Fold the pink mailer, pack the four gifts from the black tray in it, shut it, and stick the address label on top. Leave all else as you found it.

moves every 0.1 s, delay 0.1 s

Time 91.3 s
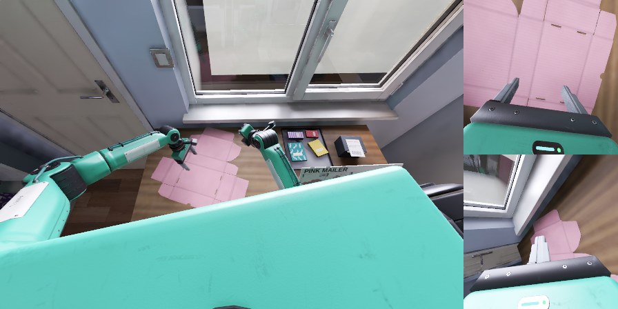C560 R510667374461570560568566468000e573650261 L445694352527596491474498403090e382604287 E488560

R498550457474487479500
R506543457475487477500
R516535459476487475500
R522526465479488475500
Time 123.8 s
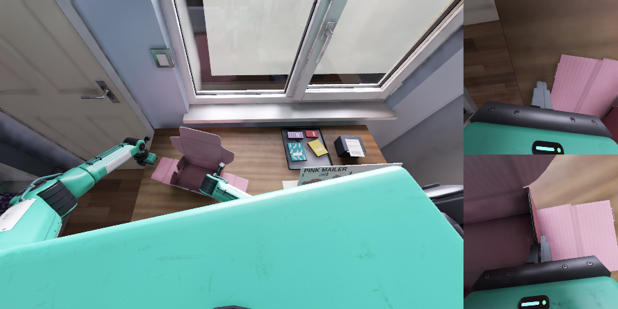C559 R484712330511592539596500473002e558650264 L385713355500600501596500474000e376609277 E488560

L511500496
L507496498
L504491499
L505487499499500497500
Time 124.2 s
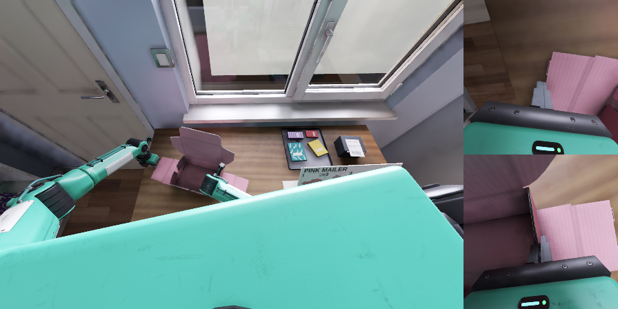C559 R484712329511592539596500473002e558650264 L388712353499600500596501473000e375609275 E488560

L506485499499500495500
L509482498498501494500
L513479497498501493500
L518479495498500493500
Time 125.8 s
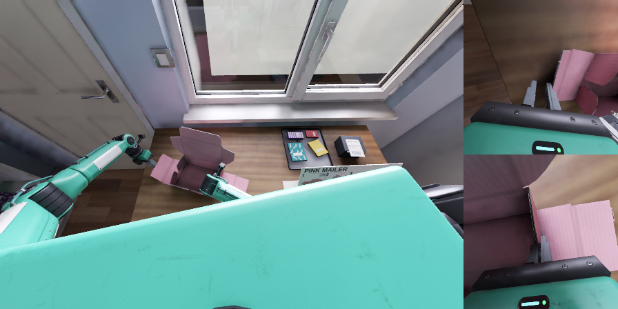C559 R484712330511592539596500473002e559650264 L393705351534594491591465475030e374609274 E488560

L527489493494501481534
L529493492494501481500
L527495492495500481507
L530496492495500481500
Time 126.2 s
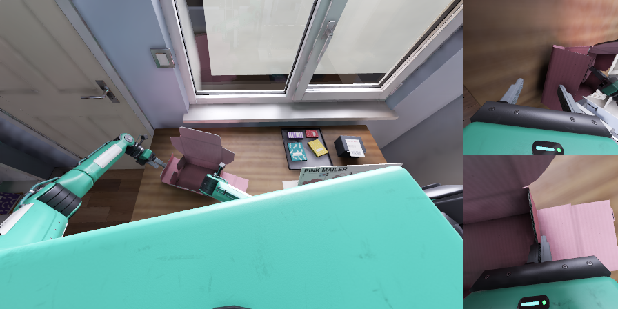C559 R484712330511592539596500473002e558650264 L404701348558580484577440478078e377612275 E488560

L532496491495499483492
L534494491498498489500
L533492491501497495490e491506482
L529491493505496504500
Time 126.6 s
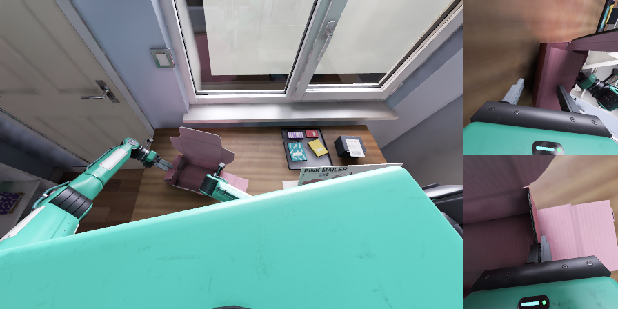C559 R484712329511592539596500473002e558650264 L417698344574565482563424482060e382617274 E488560

L524491494507496512500
L522493494508497516500
L520498495508498517500
L517504497508499517500
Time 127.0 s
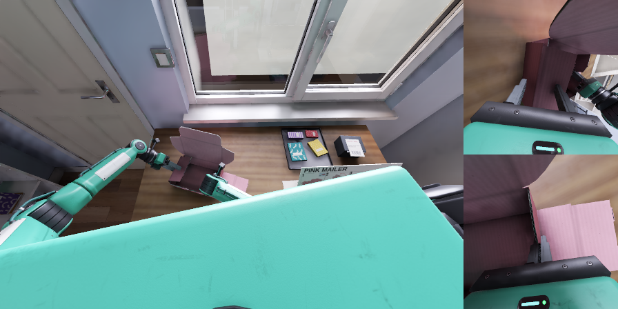C559 R484712330511592539596500473002e558650264 L427695342561579493576439479060e373615264 E488560

L512510498507499518496
L508517498507499518500
L504521500508499518500
L501522500509499517500
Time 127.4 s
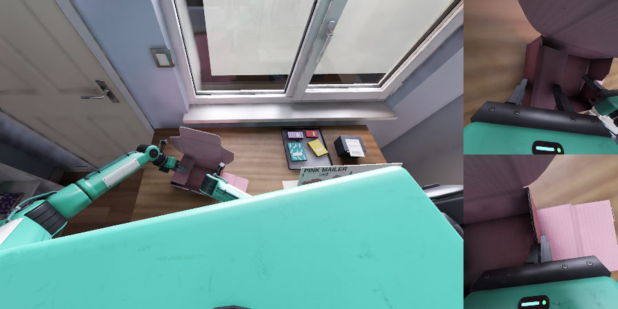C559 R484712330511592539596500473002e558650264 L431700341538592503590464475056e371614264 E488560

L498520502510499517489
L496515503512498515500
L496513504515498513490
L493513506517499508490e499507486
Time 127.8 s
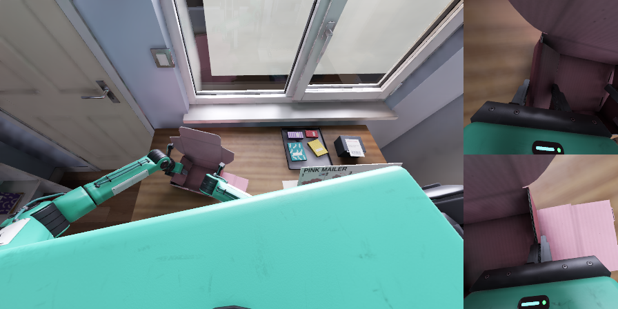C559 R483712330511592539596500473002e558650265 L430705343515597520596490474044e372615264 E488560

L493512508519500502490e497507481
L491512510520500499490
L490511511519499498490
L490511510512499500490
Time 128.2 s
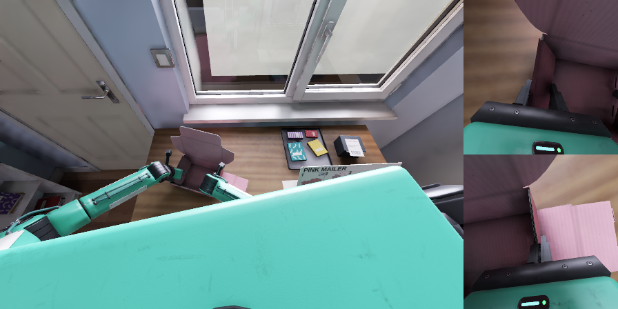C559 R483713331511592539596500473002e557650266 L429705344516588545596497472038e369617256 E488560

L491511509505499502490
R504512499 L491510508501499503490
L491510508
hold
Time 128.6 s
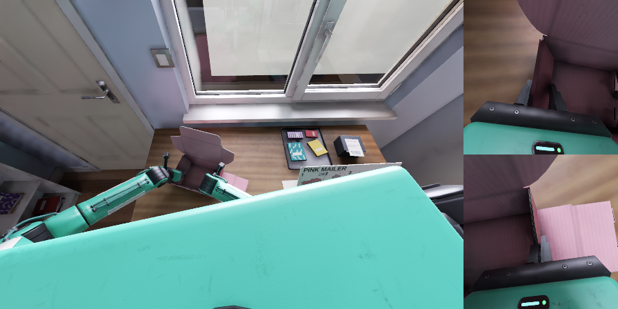C559 R483713331511592539596500472002e557650265 L429705345518584551596497472036e369618251 E488560

hold
R504510499 L496506506500498503507
R504508499501498500512 L500502505
R504506499 L501501504
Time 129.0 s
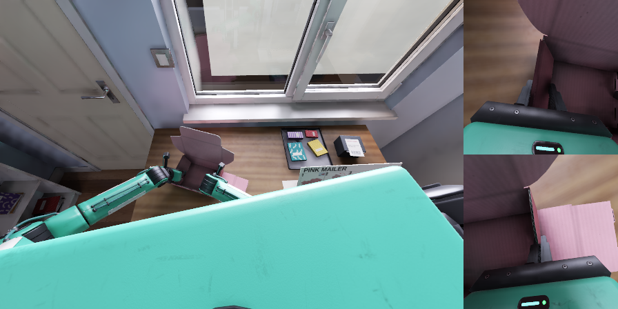C559 R484712330511592539596500472002e557650265 L429705344517585551596497472036e369618251 E488560

R504505499 L500502504501499503492
L499504502
L497506502501498502490
L496508502501498502490
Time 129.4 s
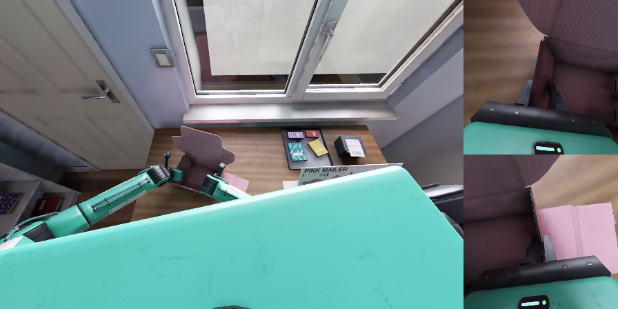C559 R484712330510591540596501473014e559650264 L430705345517585551596498472034e370619251 E488560

R503505499499500499500 L494510502501499503490
L493510503500499503490
L492510503500498503490
L492510503500498503490
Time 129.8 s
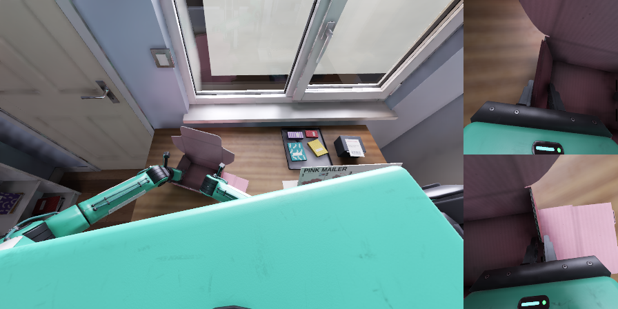C559 R484712330510591540596501473014e558650264 L429705345517584551596498471030e369618251 E488560

L493509502500498503490
hold
hold
L494508502500498502490
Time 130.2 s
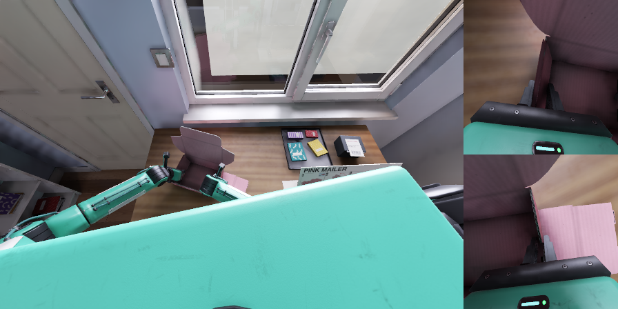C559 R483712330510591540596501473014e558650264 L428706345517585551596498471027e369618251 E488560

hold
L495508502500498502490
L495507502501498503490
L495507501501498503490
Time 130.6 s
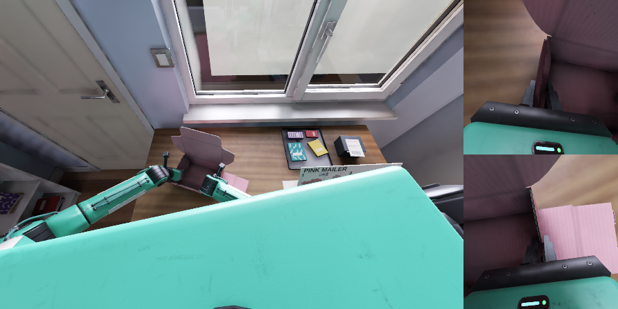C559 R484712330511591540596501473014e558650264 L428706345517585551596498472023e369618251 E488560

L496507501500498502490
L496506501500498502490
L497506501500498502490
L497505501500498502490
